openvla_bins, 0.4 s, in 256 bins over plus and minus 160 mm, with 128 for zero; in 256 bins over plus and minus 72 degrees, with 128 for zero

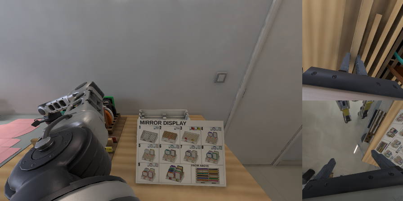R 295 152 49, 0 91 42, -57 -35 74, 110. L -503 228 586, 0 91 42, -1 -42 91, 18. Base. Head 55 25. Camera 563, 0 -91 -42

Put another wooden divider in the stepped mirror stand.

128 128 128 128 128 128 255 128 112 121 128 128 128 0 128 128 128 128 128
